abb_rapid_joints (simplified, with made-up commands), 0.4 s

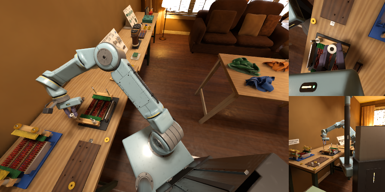R joints -13 49 50 84 -32 90 41, 390 398 976, -54 8 -84, 16 99 -1, 18. Torso joints 487. Camera 4 150 1465, 52 -28 -81, -47 -88 0
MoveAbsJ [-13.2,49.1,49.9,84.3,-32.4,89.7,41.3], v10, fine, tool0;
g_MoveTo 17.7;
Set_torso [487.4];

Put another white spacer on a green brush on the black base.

MoveAbsJ [-16.5,54.2,46.4,69.9,-38.5,101.2,33.5], v150, fine, tool0;
g_MoveTo 0.0;
